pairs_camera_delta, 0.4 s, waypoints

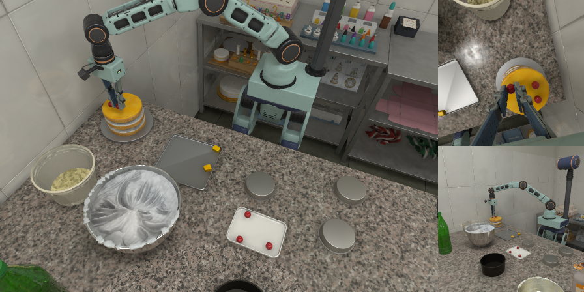R -361 -155 1101, -2 65 76, -89 -36 27, 18. Base. Camera 1784, 3 -65 -76

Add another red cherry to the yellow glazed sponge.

position x=-18 y=+11 z=+30 rotation rx=+0.3 ry=-0.3 rz=+0.4 grip=-1 | base forward=+0 left=+0 turn_left=+0.0
